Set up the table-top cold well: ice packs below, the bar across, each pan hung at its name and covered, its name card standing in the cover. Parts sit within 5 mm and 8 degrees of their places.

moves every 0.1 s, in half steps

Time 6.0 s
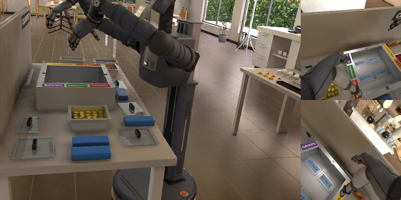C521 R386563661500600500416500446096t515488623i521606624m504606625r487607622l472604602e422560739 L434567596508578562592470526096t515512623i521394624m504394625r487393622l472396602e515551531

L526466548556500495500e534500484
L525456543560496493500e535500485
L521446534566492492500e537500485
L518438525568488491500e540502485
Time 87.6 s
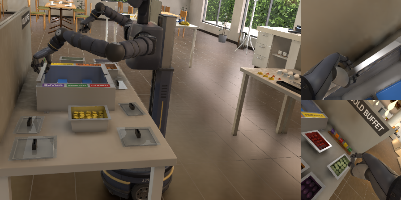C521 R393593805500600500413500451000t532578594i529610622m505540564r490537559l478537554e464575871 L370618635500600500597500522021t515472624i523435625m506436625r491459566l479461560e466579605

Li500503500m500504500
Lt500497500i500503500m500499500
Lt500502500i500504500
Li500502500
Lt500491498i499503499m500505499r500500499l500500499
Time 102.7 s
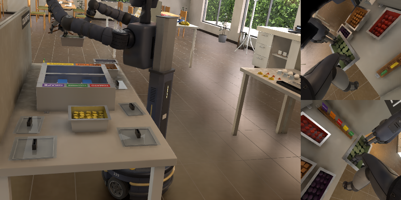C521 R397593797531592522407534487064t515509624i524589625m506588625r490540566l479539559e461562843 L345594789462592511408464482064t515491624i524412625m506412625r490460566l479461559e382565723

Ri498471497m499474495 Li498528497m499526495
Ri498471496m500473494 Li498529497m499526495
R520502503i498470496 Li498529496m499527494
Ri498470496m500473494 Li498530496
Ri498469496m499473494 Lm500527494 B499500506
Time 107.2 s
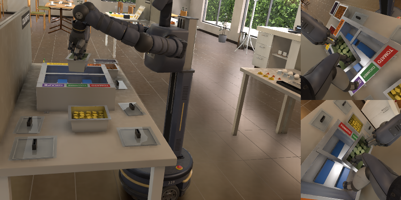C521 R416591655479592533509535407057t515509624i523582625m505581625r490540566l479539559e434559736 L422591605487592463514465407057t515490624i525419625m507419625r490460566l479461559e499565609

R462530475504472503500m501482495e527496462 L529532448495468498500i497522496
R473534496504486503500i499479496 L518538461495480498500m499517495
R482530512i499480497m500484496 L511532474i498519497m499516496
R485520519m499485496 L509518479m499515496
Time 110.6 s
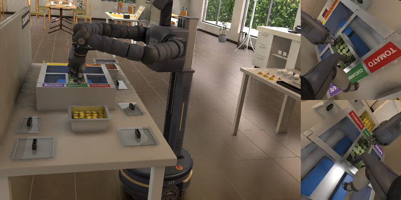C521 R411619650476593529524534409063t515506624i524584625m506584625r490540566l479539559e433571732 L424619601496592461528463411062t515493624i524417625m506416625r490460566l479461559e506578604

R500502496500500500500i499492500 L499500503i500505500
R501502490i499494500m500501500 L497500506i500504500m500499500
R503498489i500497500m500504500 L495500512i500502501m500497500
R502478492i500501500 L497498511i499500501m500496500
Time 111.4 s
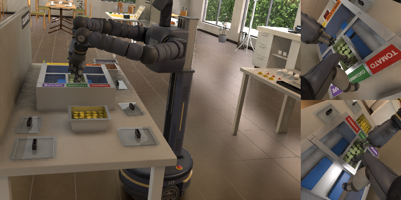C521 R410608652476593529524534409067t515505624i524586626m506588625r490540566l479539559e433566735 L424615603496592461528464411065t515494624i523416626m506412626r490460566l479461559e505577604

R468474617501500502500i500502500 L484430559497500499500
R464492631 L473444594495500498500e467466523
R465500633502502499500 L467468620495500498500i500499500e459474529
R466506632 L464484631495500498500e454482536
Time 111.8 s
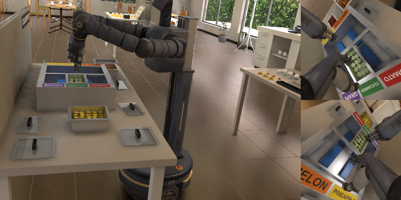C521 R403605679475592529523535409068t515505624i524588626m506588625r490540566l479539559e422564762 L419603621496591458527461412067t515494624i524412625m506412626r490460566l479461559e498571609

R466508630502502499500 L464492631493500499500e447486545
R466508630 L465496633493500499500e442488552
R466510630503500501500 L466496634496500500500e439486560
R465512628 L465500633496500500500
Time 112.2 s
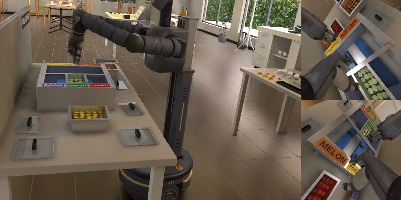C521 R396606707474592530523536409068t515505624i524588626m506588625r490540566l479539559e420567788 L411602649497589454527456414067t515494624i524412625m506412626r490460566l479461559e486567620

R465514628e517516607 L464504631495500498500
R465514628502502499500e524510603 L464504631493500499500
R466518627 L465506633494500501500
R467524625501502502500 L466512632496500500500
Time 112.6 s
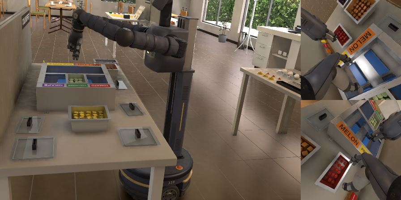C521 R388610734475592531522536409068t515505624i524588626m506588625r490540566l479539559e425571810 L404603678498586450527452417067t515494624i524412625m506412626r490460566l479461559e473565639

R467528620 L466518632495500498500e458486616
R473536601 L466528627493500499500e464486626
R480542577 L467536620494500501500e473504626
R489542542 L474552596496502502500e479524604
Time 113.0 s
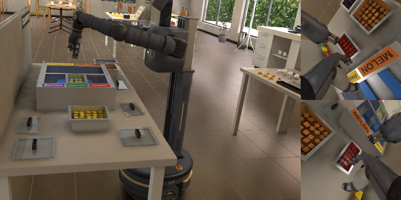C521 R383617757474592531521536409068t515505624i524588626m506588625r490540566l479539559e432576825 L397609705499584446527448419067t515494624i524412625m506412626r490460566l479461559e465564666

R496536514 L482562564498502501500
R501520497503500501500 L491556530
L498540508
L500522500
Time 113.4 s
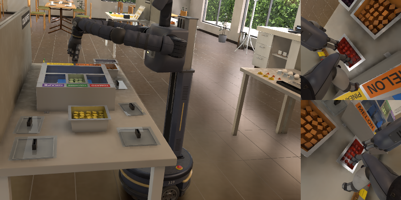C521 R382622758474591532521537410068t515505624i524588626m506588625r490540566l479539559e433577827 L394620714498583445527447419067t515494624i524412625m506412626r490460566l479461559e463570676

hold
R500500500
hold
Rt500504500i500498500m500497500 Lt500496501i500503500m500503500
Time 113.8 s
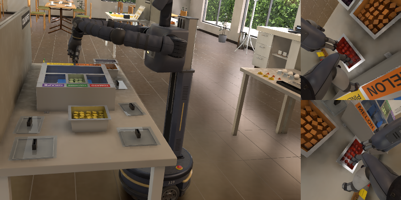C521 R382622758474591532521537410068t515505624i524588626m506588625r490540566l479539559e433577826 L394621714498583445527447419067t515494624i524412625m506412626r490460566l479461559e463571676

R501510502i500499500m500498500 L500510500t500493500i500502500m500503499r500500499
R501522502t500512500i500495500m500494500r500500498l500500499 L500522500498500501500t500497500i500502500r501500500
R501540502t500502500i500499500m500499500r500500501l500500501 L500540500t500494500i500503500m500503500r500500499
R500550500t500510500i500495500m500495500r500500499l500500499 L500550500t500501500i500502500m500500501r500500501
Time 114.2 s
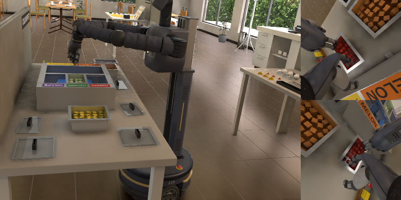C521 R382629759474591532521538410056t515513624i524585626m506584625r490540565l478539559e433579827 L394627714498583444527447420057t515488624i524416625m506416625r490460566l479461559e463573676

R500546500t500496500i500499500m500501500r500500501l501500501 L500544500t500502500i500501500r499500500
R500534500m500501500 L500532500m500499500
R503518501i500501500 L502518499
R503506501i500501500 Lr501500500
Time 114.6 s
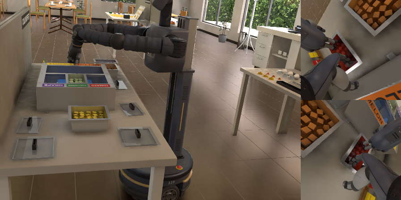C521 R382634759474591532521537410058t515510624i523583626m506585625r490540566l479539560e433581827 L394633714497583444527447420060t515491624i524416625m506415626r489460566l479461559e463577675

hold
Ri501502500
Ri501503500
R499502510500500500500 L501500493i500499500
R496502518 L504500482
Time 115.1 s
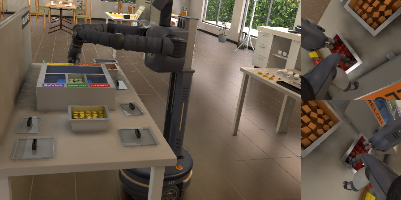C521 R382634759474591531521537409059t515510624i523584625m506585625r490540566l479539560e434581828 L395633714497583444527447419060t515491624i524416625m506415626r491460566l479461559e463577674

R494502523i501502500 L506500477
R492504523 L506500478
R494504522m500498500 L504502478
R494506522i500496500m500495500 L503504476i500504500m500504499
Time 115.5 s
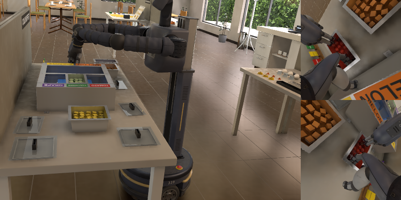C521 R381634762474592530521536409066t515510624i524591625m507591625r490540566l479539560e435582829 L396632711497584445526448419060t514486624i524411625m506411626r491460566l479461559e463577670

R496502518i500493500m500492500 L501500477t502506500i500506500
R496496514i500490500m500489500 L500496479t502509501i500508501m500507500
R495480512i500488501m500487500e502486504 L500478479t502511501i500511501m500510500
R497458511i499486501m499486500e499480503 L501458481t502512501i500513501m500512500
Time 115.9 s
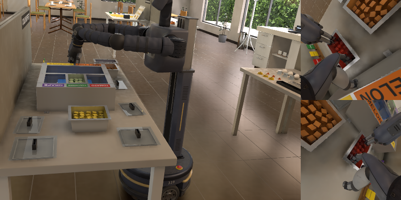C521 R381633763474592530522536409068t515509624i525593624m507592625r490540566l479539560e435581830 L396631711497584446526448418062t516484624i524407625m506408626r491460566l479461559e463576669

R499438510i499485501m499484500e499480498 L503440480t501513500i500515500m500514499
R500428509i499483500m499483499e498480496 L504430478t500514500i500517500m500515499
R499418507i499483500m499482498e497472495 L503418471t499514499i499518500m500516498
R502412504i499482500m499482498 L506412469t499504499i499519499m500517498
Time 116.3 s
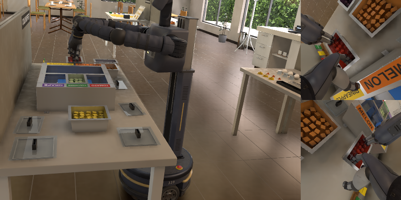C521 R381618762474592530522536409066t515509624i524591625m506591626r490540566l479539560e434576829 L396616711497584446526449418073t516497625i524409625m507409626r491460566l479461559e464569669

R509410491i498481499m499481497 L514412458t499495500i499520500m500518498
R515412478i498480499m500480497 L522414445t499493500i499521499m500518498
R525422462i499479499m500479497 L529424428i499521499m499518497e521454441
R532434449i499479499m500479497 L536434415i498522499m499519497e528446430
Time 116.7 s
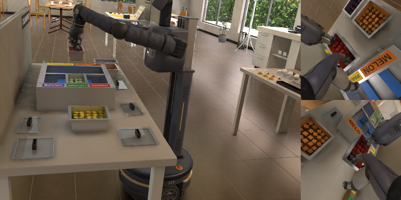C521 R385600755474592529522535409064t515509624i524589625m506588625r490540566l479539560e431570823 L400598704496584447526449418066t515492624i524411625m507412625r491460566l479461559e466559662

R536448440i499478499m499479497 L542448405t500499500i498522499m499519497e535454417
R538458436m499479496 L545458398i498522498m499519497e537472412
R541468433i498478498 L548468395i499522498m500519497e540482410
R542476430i498478498m500479496 L549476392i499523498e546488412
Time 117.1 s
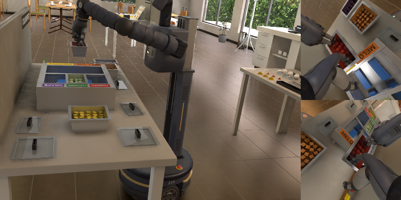C521 R394591738474592529522535409062t515509624i524587625m506586625r490540566l479539560e426564812 L408589688496585447526449418063t515491624i524413625m506414625r491460566l479461559e473553645

R543482429i498478498e486472444 L549484392m500519497e547494415
R543488429i499477498m500479496e488474443 L550488391e551498418
R543492429e487478439 L550492391i498522498e556500422
R542496427i499477497e490482435 L550496391i498522498m499519497
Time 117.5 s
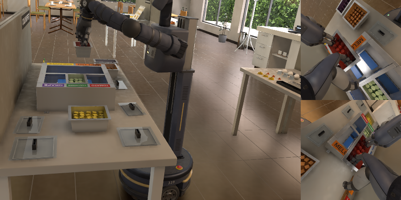C521 R405588719474592529522535409061t515509624i524586625m506585625r490540566l479539560e423559799 L418586669496585447526450418061t515491624i524415625m506415625r491460566l479461559e483552629

R541498428e493482431 L552500390i498522498
R541500428e495484428 L552500390m500518497
R543502429i498478497e500484428 L553502392
R543504429e503484426 L553504392i499522498
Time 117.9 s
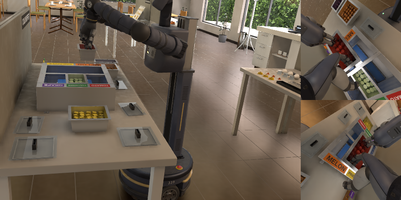C521 R415587700474592529522535409059t515510624i524584625m506584625r490540566l479539560e422556782 L428586651496585447526449418060t515491624i524416625m506416625r491460566l479461559e495554615

R542504427e507486424 L553506392
R541506428e510488422 L553506392
R541510428e515492422 L551508393
R541510428m499482496e521490421 L551510393
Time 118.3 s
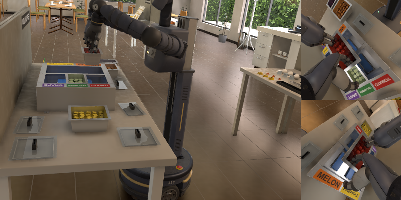C521 R425588681474592529522535409059t515510624i524584625m506583625r490540566l479539560e424553764 L437587632496585447526449418059t515491624i524417626m507417625r491460566l479461559e509557605

R541514428e525492420 L552514395
R541516428m499483496 L553518396i498520497m499516497
R537526434 L550528403
R531536447m500484497 L542536414
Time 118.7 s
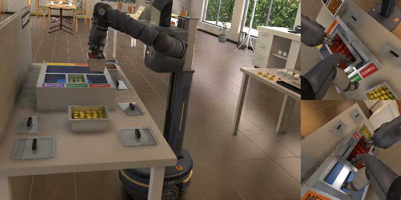C521 R435592663474592529522535409058t515510624i523583625m505583625r490540566l479539560e430553747 L447590614496584447526449418058t515491624i524418625m506418625r491460566l479461559e522562599

R515540474 L529538439i498518498m500514497
R500536500i499480498m500485497 L515536465
R492524515m500485497 L506524481i499517498m500513497
R492514518 L505512484
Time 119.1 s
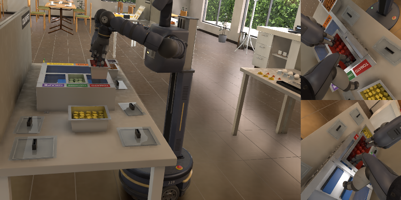C521 R437599657474592529522535409059t515510624i524584625m506583625r490540566l479539560e431557741 L450597609497584447526449418059t515491624i523417625m506417625r491460566l479461559e527566597

Li499517498
Rm500486498 Lm500513498
Li499517498m500513498
Lm500512498
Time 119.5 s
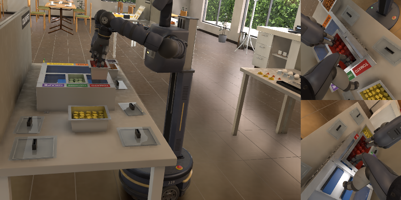C521 R438599657474592529522535409059t515510624i524584625m506583625r490540566l479539560e431557742 L450598608497584446526449418059t515491624i524417625m506417625r491460566l479461559e527566597

Rm500486498 Li499516498
hold
Rm500487498 Lm500512498
R491504514 L504504482496496500500
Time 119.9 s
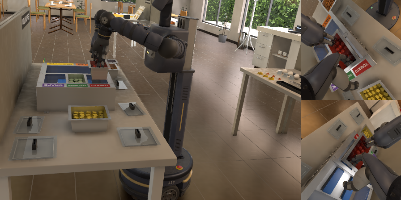C521 R437599657474592529522535409059t515510624i524584625m506583625r490540566l479539560e431557742 L450598608497584446526449418060t515491624i524416625m506416625r491460566l479461559e527566597

R491510514508498502500 L507510483497494499500
R491520512i498480498 L508520482497494499500
R491534512e495510503 L507534483497496499500
R491546514505500502500e492514507 L505548484m500512498
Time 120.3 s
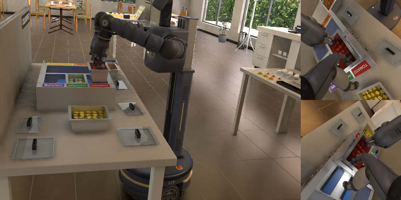C521 R437603657474592530523536410059t515510624i523584625m506583625r490540566l479539560e431559741 L450602608497585448528450418060t515491624i524416625m506416625r491460566l479461559e528568596

R492554515m500488497e490520507 L505556484
R492556515 L505558484
R492550515 L505552484
R492542515 L505544484
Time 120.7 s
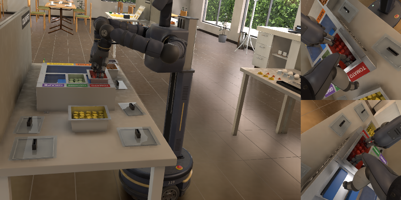C521 R437614657474592530523537410059t515510624i523584625m506583625r490540566l479539560e429564741 L450613608497585448528450418060t515491624i524416625m506416625r491460566l479461559e530572595

R492530515m500489498 L507532483i498516499
R492522515i499481498 L505522484e506500499
R492514515 L505514484
R492510515 L505508484
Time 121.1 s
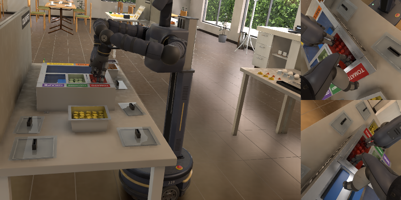C521 R437619657474592530523537410059t515510624i524584625m506584625r490540566l479539560e429566741 L450618608497585448528450418060t515491624i523416625m506416625r491460566l479461559e531573595

R491506514 L504508482
Rm500490499 Lm500511499
L504506482i499516499
Ri499481498
R493504513t500496500i499485499m501494499 Lt500504500i500511500m500506500
R494504510i499486499m501495499 L502504487497498499500i500510500m500505500
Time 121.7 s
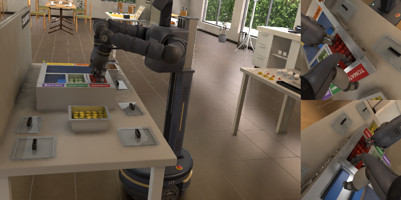C521 R437619657474592530523536410060t515509624i524584625m506584625r490540566l479539560e429566741 L451618609497585448528451418060t515492624i523417625m506417625r491460566l479461559e531573595

R496502505503500501500i499487499m500496499 L502502492i500509500m501504500
R498502501i499487500m500497500 L499502498497500499500i499508500m501503500
R500500496500500500500t500499500i499489500m500498500 L497500504497500499500i499507500m500502499
R502500492i500491500m500499500 L497500511i499505500m500500499
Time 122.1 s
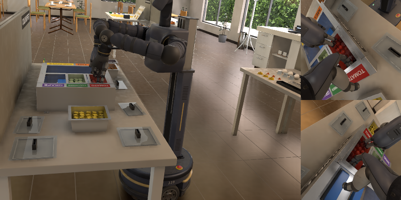C521 R437619656474592530523536410060t515506624i523580626m507582625r490540566l479539560e429567740 L450618609497586448528451417062t515495624i523418626m507418625r491460566l479461559e530574595

R503494489i500495500m500504500 L497492511i500503500m500499500
R503472494i500499500m500506501 L498472508500500500500i500501500m500495501
R499452507i500504500m500506500 L498452513i500496500m500495501
R498438535i500510500e491462530 L498438538502500499500i500492500m499496500
